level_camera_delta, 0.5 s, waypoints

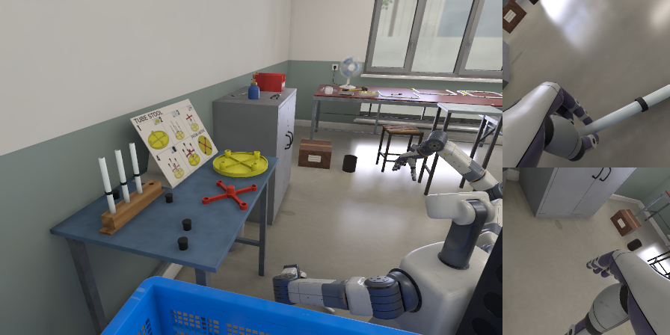R 736 577 1240, 0 100 0, -33 0 94, 96, tips 15 -12 123, 21 106 124, 4 106 125, -13 107 122, -28 104 102. L 269 1206 1129, 0 100 0, -50 0 -87, 5, tips 15 -31 124, 16 -58 126, 7 -45 66, -10 -42 59, -22 -41 53. Base. Camera 1273, 0 41 91, 100 -1 0

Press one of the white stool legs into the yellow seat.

R500500500 L590375452500500500495t501493498i501506498m500500500r500500500l500500500 B500500500
